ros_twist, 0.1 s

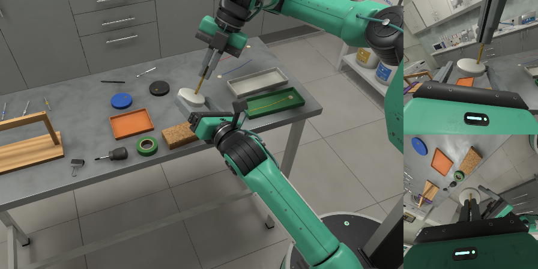R 493 -391 1108, 46 9 -88, -73 60 -32, 5. L 536 -361 1052, 20 -98 1, -87 -18 -47, 84. Camera 754 255 1646, -24 -63 -74, -93 37 0

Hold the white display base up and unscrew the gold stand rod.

right_twist: {linear: {x: 0.000, y: 0.000, z: 0.000}, angular: {x: 0.00, y: 0.00, z: 0.00}}
right_gripper: {position: 0.000}
left_twist: {linear: {x: 0.013, y: -0.057, z: -0.002}, angular: {x: 0.00, y: 0.00, z: 0.00}}
left_gripper: {position: 0.084}
